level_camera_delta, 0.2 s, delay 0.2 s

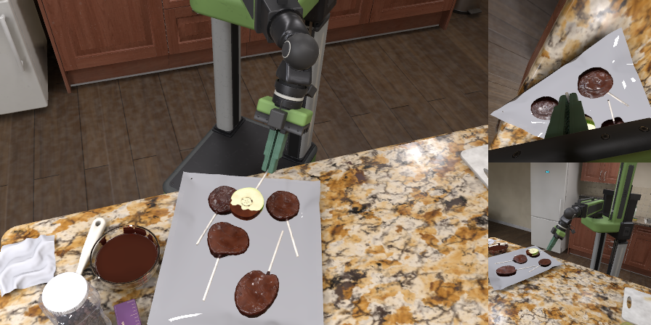R 58 784 734, -22 89 -40, 88 1 -48, 3. Camera 867, 0 73 69, 100 0 0

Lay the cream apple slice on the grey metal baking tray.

R509500507500500499497
